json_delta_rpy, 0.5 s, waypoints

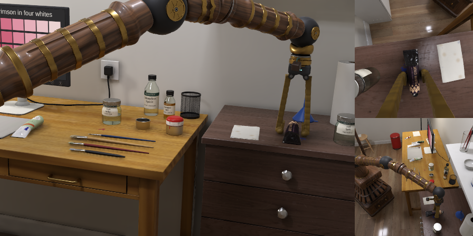R 1211 130 72, 0 0 -100, -71 71 0, 56. Camera 124 -919 490, 50 82 -26, 86 -51 5

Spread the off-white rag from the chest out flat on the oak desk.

{"arm": {"position": {"x": -7.0, "y": 5.3, "z": 42.5}}}
